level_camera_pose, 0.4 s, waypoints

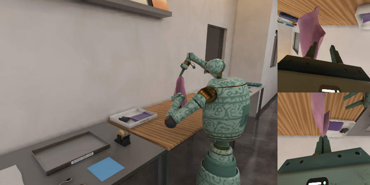R 429 225 1791, -39 91 15, -41 -2 -91, 3. L 360 442 1648, 6 31 95, -100 0 6, 44. Base. Camera 706, 0 22 98, 100 1 0
R607556698461591515459498409003 L590610662506531595400500506044 B500500500

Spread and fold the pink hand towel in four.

R607556697461591515459498409000
